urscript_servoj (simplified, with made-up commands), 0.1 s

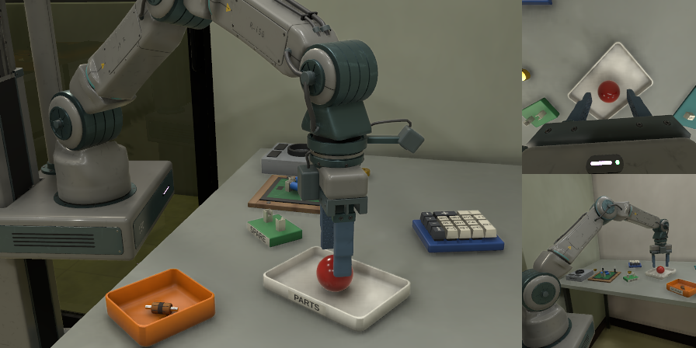R joints 32 46 -19 65 15 70 -61, 536 -427 57, 0 -1 -100, 20 -98 1, 64. Torso joints 335. Camera 511 -1092 396, -9 94 -33, 100 9 -3
servoj([0.5552, 0.8111, -0.3347, 1.1345, 0.2535, 1.2271, -1.0729])
rq_move(106)
set_torso([0.335])

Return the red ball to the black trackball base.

servoj([0.5558, 0.8240, -0.3294, 1.1574, 0.2564, 1.1906, -1.0757])
